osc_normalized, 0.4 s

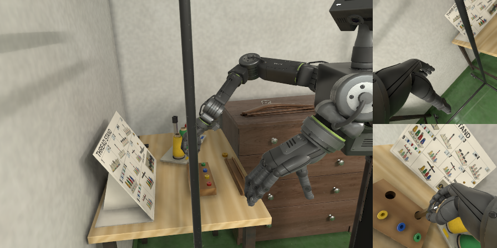R 578 -149 108, 0 0 -100, 98 18 0, 20, tips 13 21 104, 20 54 105, 5 54 106, -8 33 55, -18 33 50. L 370 422 317, 0 0 -100, -100 0 0, 81, tips 13 10 103, 18 -89 104, 3 -90 105, -11 -90 102, -24 -88 86. Base. Camera 476 829 605, 11 -93 -35, -99 -10 -6

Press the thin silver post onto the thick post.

[-0.003, -0.004, 0.143, 0.000, 0.000, 0.000, 0.93, 0.006, 0.087, -0.023, 0.004, -0.039, -0.013, 0.000, -0.034, -0.017, 0.000, 0.000, -0.021, -0.001, 0.000, -0.013, 0.000, 0.000, 0.000, 0.000, 0.000, 0.000, -1.00, 0.000, 0.000, 0.000, 0.000, 0.000, 0.000, 0.000, 0.000, 0.000, 0.000, 0.000, 0.000, 0.000, 0.000, 0.000, 0.000, 0.000, 0.000]
